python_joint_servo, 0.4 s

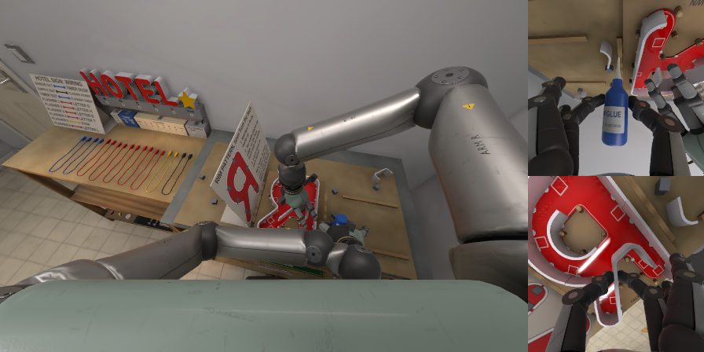R joints 96 17 -119 113 -73 -6 -33, 418 -114 112, 3 -17 -99, -79 -60 8, 0, tips 0 -11 145, 23 82 144, 0 7 147, -23 78 145. L joints 33 -8 -87 108 -19 -104 -2, 319 -232 169, 59 -23 -77, 36 93 0, 27, tips 0 24 144, 23 -78 145, 0 -21 147, -23 -78 145. Torso joints 894. Base. Head 0 55. Camera 127 -1 729, 57 0 -82, 0 -100 0
right.servo_j([1.673, 0.296, -2.069, 1.977, -1.273, -0.105, -0.576])
right.gripper.move(0.000)
right.move_thumb(0.000, -0.011, 0.145)
right.move_index(0.023, 0.082, 0.144)
right.move_middle(0.000, 0.007, 0.147)
right.move_ring(-0.023, 0.078, 0.145)
left.servo_j([0.573, -0.146, -1.521, 1.886, -0.332, -1.810, -0.038])
left.gripper.move(0.027)
left.move_thumb(0.000, 0.024, 0.144)
left.move_index(0.023, -0.078, 0.145)
left.move_middle(0.000, -0.021, 0.147)
left.move_ring(-0.023, -0.078, 0.145)
torso.move(0.894)
base.move(0.000, 0.000, 0.000)
head.move(0.001, 0.961)

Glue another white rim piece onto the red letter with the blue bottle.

right.servo_j([1.690, 0.222, -2.101, 1.991, -1.235, -0.095, -0.521])
right.move_thumb(0.000, -0.003, 0.142)
right.move_index(0.023, 0.081, 0.144)
right.move_middle(0.000, -0.004, 0.142)
right.move_ring(-0.023, 0.079, 0.145)
left.servo_j([0.576, -0.146, -1.528, 1.880, -0.331, -1.805, -0.033])
left.gripper.move(0.013)
left.move_thumb(0.000, 0.016, 0.142)
left.move_index(0.023, -0.078, 0.144)
left.move_middle(0.000, -0.007, 0.142)
torso.move(0.895)
